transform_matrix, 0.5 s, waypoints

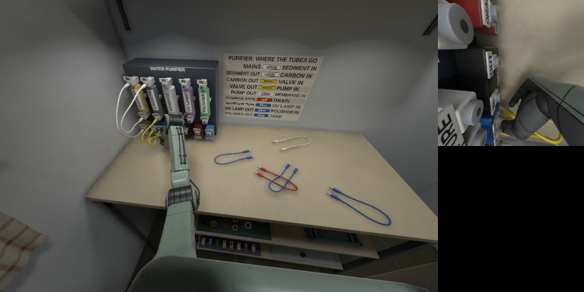R 436 -752 65, 78 -57 -25, -18 18 -97, 20, tips 20 29 148, 20 84 150, 8 53 90, -13 48 80. Base. Head -84 43. Camera 38 -83 626, 7 -73 -68, -100 -10 0
matrix: -0.602 -0.180 0.778 0.436 -0.798 0.182 -0.575 -0.752 -0.038 -0.967 -0.253 0.065; gripper: 0.020; thumb: 0.020 0.029 0.148; index: 0.020 0.084 0.150; middle: 0.008 0.053 0.090; ring: -0.013 0.048 0.080
base: 0.000 0.000 0.000
head: -1.472 0.749

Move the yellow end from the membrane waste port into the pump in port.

matrix: -0.596 -0.187 0.781 0.450 -0.803 0.162 -0.574 -0.755 -0.019 -0.969 -0.247 0.061; gripper: 0.024; thumb: 0.020 0.026 0.148; index: 0.020 0.086 0.150
